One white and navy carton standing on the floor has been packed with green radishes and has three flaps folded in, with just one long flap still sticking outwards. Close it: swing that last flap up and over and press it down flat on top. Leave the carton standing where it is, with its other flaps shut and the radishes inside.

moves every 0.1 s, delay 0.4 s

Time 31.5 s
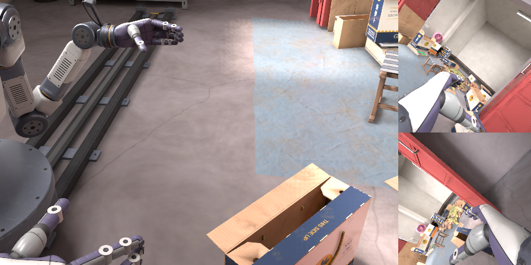C533 R468599343551506586585509448096t515488623i521606624m504606625r487607622l472604602e388660353 L478601510567509426426518435096t515512623i521394624m504394625r487393622l472396602e375665523

hold
L503505496502501499500
L509514489506503498500
L516525480511506497500
L521533473515508495500
L524539469517509494500
L525540467517509494500
L525539468517509494500
L524538468517509494500
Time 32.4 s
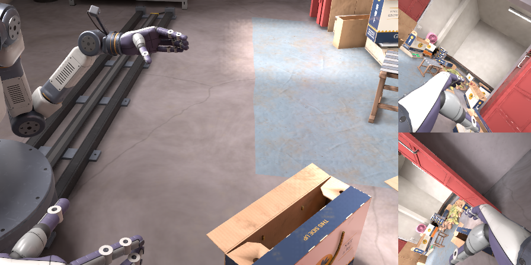C533 R468599343551506586585509448096t515488623i521606624m504606625r487607622l472604602e388660353 L482607505563515424423527442096t515512623i521394624m504394625r487393622l472396602e373665523

L524538469518509494500
L524537469518509494500
L523537470518509494500
L522535471518509494500
L522534472518509494500
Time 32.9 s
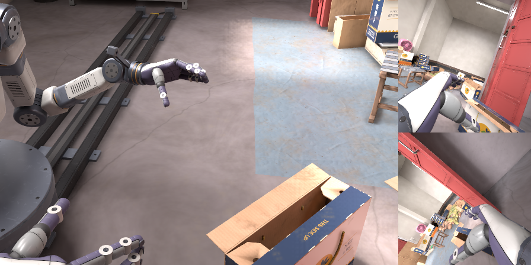C533 R468599343551506586585509448096t515488623i521606624m504606625r487607622l472604602e388660353 L494628488553531421420550466096t515512623i521394624m504394625r487393622l472396602e375662532

L521533473517509494500
L520531474517509495500
L519530475518509494500
L517528476517509494500
L516527479517508495500
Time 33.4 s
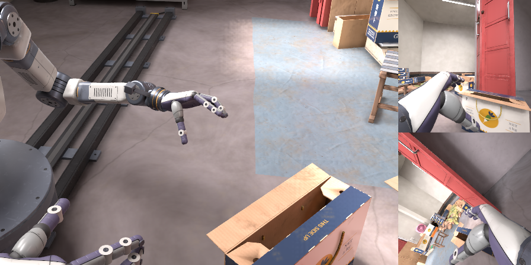C533 R468599343551506586585509448096t515488623i521606624m504606625r487607622l472604602e388660353 L505646473546549426424565496096t515512623i521394624m504394625r487393622l472396602e391653545

L514525481517508495500
L513525481517509495500
L513523484517509494500
L512522484518510495500
L509518486516509495500
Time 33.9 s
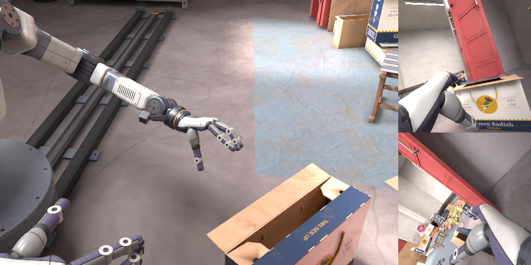C533 R468599343551506586585509448096t515488623i521606624m504606625r487607622l472604602e388660353 L513661461542565436433569527096t515512623i521394624m504394625r487393622l472396602e415638553

L507512491513507496500
L503509494508504498500
hold
hold
L500500500500500500500
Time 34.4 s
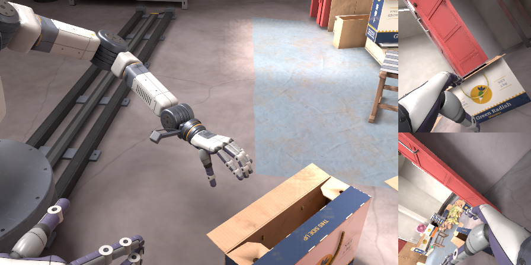C533 R468599343551506586585509448096t515488623i521606624m504606625r487607622l472604602e388660353 L519672454540577450446564555096t515512623i521394624m504394625r487393622l472396602e434623549

hold
L500501499
L505512493499500499500
L511525486498500498500
L518533478497500497500
L522533474496500496500
L525525472497500497500
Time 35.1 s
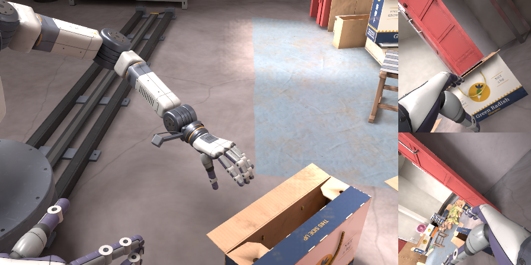C533 R468599343551506586585509448096t515488623i521606624m504606625r487607622l472604602e388660353 L520674453540579453448562559096t515512623i521394624m504394625r487393622l472396602e437622547

L524515473498500498500
L517495482
L507479492
L502468500
L500464500501500501500
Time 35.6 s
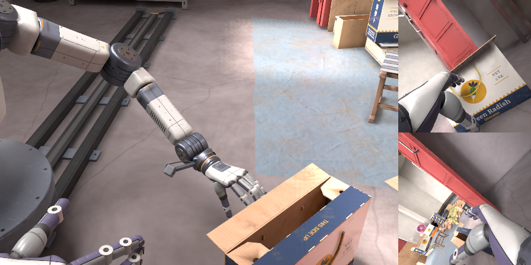C533 R468599343551506586585509448096t515488623i521606624m504606625r487607622l472604602e388660353 L529688441544574449452567556096t515512623i521394624m504394625r487393622l472396602e446627530

L502465498503500502500
L505466494504500503500
L510472488504500503500
L515479483503500503500
L519491479503500503500m500499500
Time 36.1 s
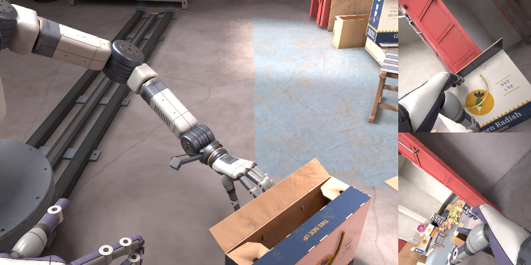C533 R468599343551506586585509448096t515488623i521606624m504606625r487607622l472604602e388660353 L532676438544574449451567556096t515512623i521394624m504394625r487393622l472396602e448624528

L521500477504500503500
L519511478503500503500
L516518482503500502500m500499500
L511520490
L506516494
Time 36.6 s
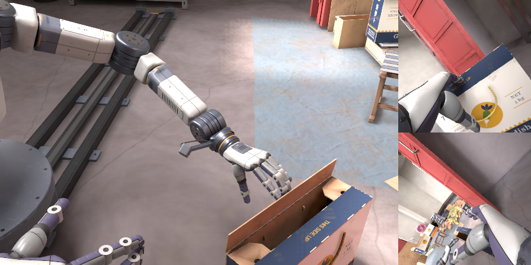C533 R468599343551506586585509448096t515488623i521606624m504606625r487607622l472604602e388660353 L539666430540580454448561560096t515512623i521394624m504394625r487393622l472396602e454616525

L502513498
L500509499
L500507501m500501500
hold
Li500503501m500503501
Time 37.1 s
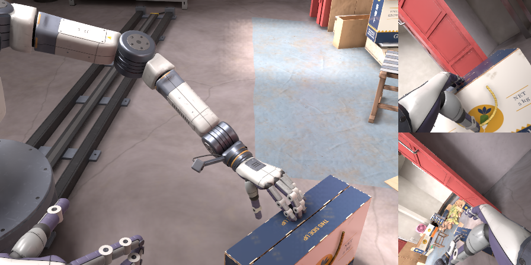C533 R468599343551506586585509448096t515488623i521606624m504606625r487607622l472604602e388660353 L544673424538582457447558562096t515512623i521394624m504393625r487393622l472396602e460611509

L499505500
Lm500504501
L499505500501500502500i500504501
Lm500505501
Li499505502
Lm500505502
L498501501502500502500m500506502
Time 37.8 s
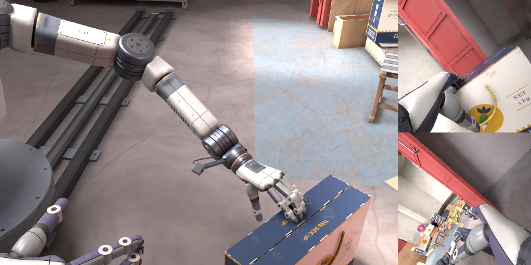C533 R468599343551506586585509448096t515488623i521606624m504606625r487607622l472604602e388660353 L545674424539581456448559562096t515512623i521392623m504391624r487393622l472396602e460612508

L497493502503499503500i500505502
L495480505
L493462508
L489449512i500498499m500499499
L485445516499500500500i500497499m500497499
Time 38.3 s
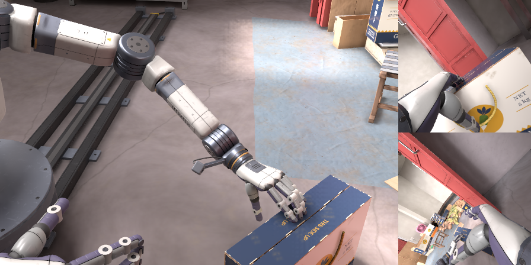C533 R468599343551506586585509448096t515488623i521606624m504606625r487607622l472604602e388660353 L544674424538581456447559562096t515512623i521394624m504392625r487393622l472396602e460611508

L482452519498500499500i500497499m500497499
L483463519498501498500m500498500
L487477514
L493488507
L497497501499500500500
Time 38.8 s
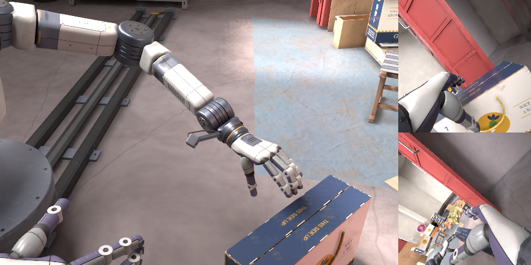C533 R468599343551506586585509448096t515488623i521606624m504606625r487607622l472604602e388660353 L540656428537583458445556562096t515512623i521396625m504396626r487393622l472396602e457608523

L500500500
hold
hold
hold
hold
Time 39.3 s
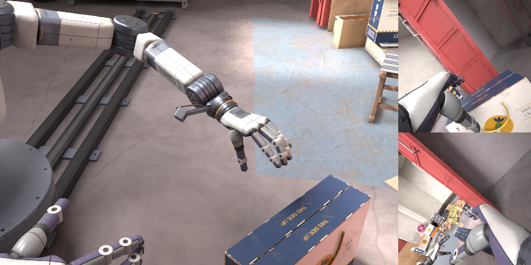C533 R468599343551506586585509448096t515488623i521606624m504606625r487607622l472604602e388660353 L535644434538581456447558561096t515512623i521394624m504394625r487393622l472396602e453607533

hold
hold
hold
hold
hold
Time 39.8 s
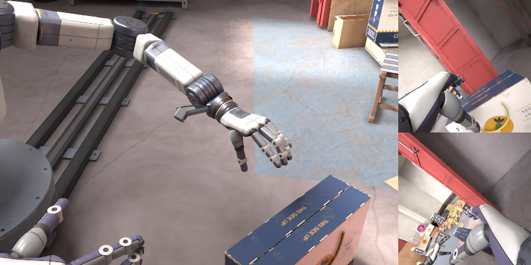C533 R468599343551506586585509448096t515488623i521606624m504606625r487607622l472604602e388660353 L535645434538581456447559561096t515512623i521394624m504394625r487393622l472396602e453607533

hold
hold
hold
hold
hold
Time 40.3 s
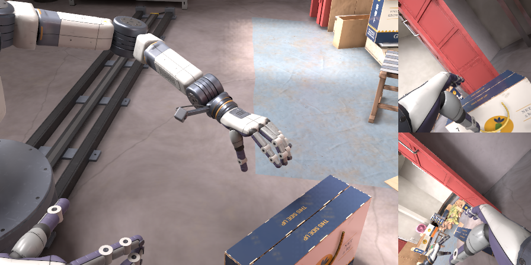C533 R468599343551506586585509448096t515488623i521606624m504606625r487607622l472604602e388660353 L535645434538581456447559561096t515512623i521394624m504394625r487393622l472396602e453607533

done
